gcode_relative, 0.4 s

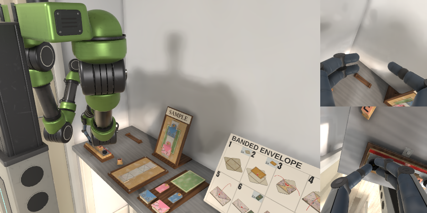R 358 333 54, 0 -1 -100, 34 -94 1, 5, tips 0 -12 145, 12 10 147, -12 11 147. L 548 322 363, 83 5 -56, 32 -86 40, 51, tips 0 34 131, 12 -33 133, -12 -33 133. Base. Camera -320 -789 727, 70 62 -36, 66 -75 0

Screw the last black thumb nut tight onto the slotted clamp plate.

T1 G91 G1 X-0.2 Y0.1 Z1.9 A0.2 B-0.1 C-22.2 S0.0
T1 M100 (thumb) 0.0 -20.0 10.1
T1 M100 (index) 0.0 17.8 6.6
T1 M100 (middle) 0.0 17.8 7.6
T2 G91 G1 X0.0 Y0.0 Z0.0 A0.0 B0.0 C0.0 S50.4
